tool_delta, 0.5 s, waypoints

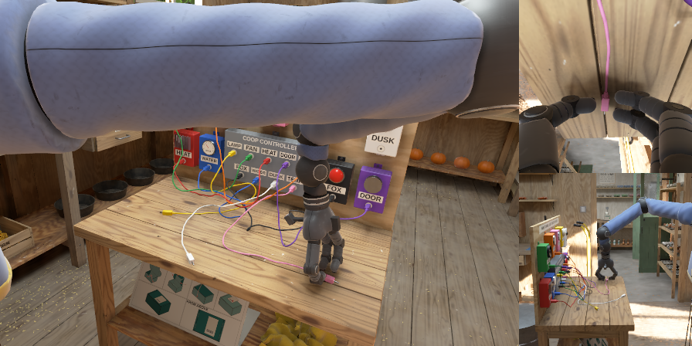R 200 527 690, 23 96 -14, 53 0 85, 26, tips 0 -26 158, 15 23 160, -15 23 160. Base. Camera 542, 3 37 93, 100 -8 0

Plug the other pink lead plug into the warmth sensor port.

R504500513500500500486t500507500i500493500m500491500 B500500500
